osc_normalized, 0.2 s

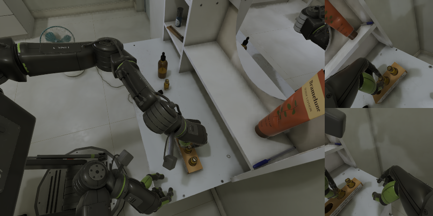R 468 -119 56, 65 29 -70, 41 -91 0, 17, tips 15 24 124, 15 69 125, 6 43 74, -10 40 66, -22 39 60. L 573 -18 66, 1 1 -100, -99 15 -1, 5, tips 15 -32 124, 16 -59 126, 7 -45 63, -10 -43 56, -22 -42 50. Base. Camera 428 -161 594, 13 50 -86, 98 -19 4

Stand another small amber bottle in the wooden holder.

[0.000, 0.000, 0.000, 0.000, 0.000, 0.000, 0.64, 0.000, 0.000, 0.000, 0.000, 0.000, 0.000, 0.000, 0.000, 0.000, 0.000, 0.000, 0.000, 0.000, 0.000, 0.000, 0.000, 0.000, 0.000, 0.000, 0.000, 0.000, 0.79, -0.001, 0.037, 0.005, -0.007, -0.035, 0.004, 0.000, 0.000, 0.000, 0.000, 0.000, 0.000, 0.000, 0.000, 0.000, 0.000, 0.000, 0.000]
